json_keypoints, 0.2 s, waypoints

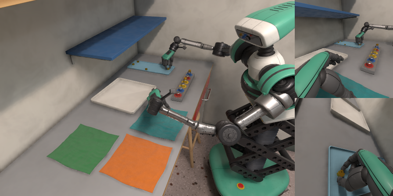R 526 -552 20, 0 0 -100, 79 61 0, 9, tips 15 29 124, 16 62 126, 6 43 74, -10 41 66, -21 39 60. L 581 34 115, -40 -54 -74, -45 82 -35, 96, tips 15 12 123, 21 -106 124, 4 -106 125, -12 -107 122, -28 -104 102. Base. Camera 606 964 760, 5 -83 -56, -100 -3 -5
{"right": {"points": [526.1, -552.4, 139.5, 514.5, -560.8, 19.6, 537.1, -543.4, 19.5], "thumb": [15.4, 29.4, 124.3], "index": [15.7, 62.5, 126.0], "middle": [6.1, 43.5, 73.8], "ring": [-9.7, 40.7, 65.5], "little": [-21.1, 38.7, 59.8]}, "left": {"points": [629.4, 98.4, 203.7, 554.7, 81.4, 94.7, 607.2, -13.7, 135.2], "thumb": [15.1, 12.0, 123.1], "index": [21.1, -105.7, 124.2], "middle": [4.0, -106.2, 125.3], "ring": [-12.5, -106.9, 121.5], "little": [-28.1, -104.4, 102.2]}, "base": [0.0, 0.0, 0.000]}

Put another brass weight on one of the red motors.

{"right": {"points": [526.2, -552.4, 138.9, 517.8, -558.2, 18.9, 533.6, -546.0, 18.9], "thumb": [15.4, 33.4, 124.3], "index": [16.7, 55.5, 125.0], "middle": [5.7, 43.9, 73.7], "little": [-20.9, 38.7, 59.9]}, "left": {"points": [629.4, 98.3, 203.7, 554.7, 81.4, 94.7, 607.2, -13.8, 135.2]}, "base": [0.0, 0.1, 0.000]}
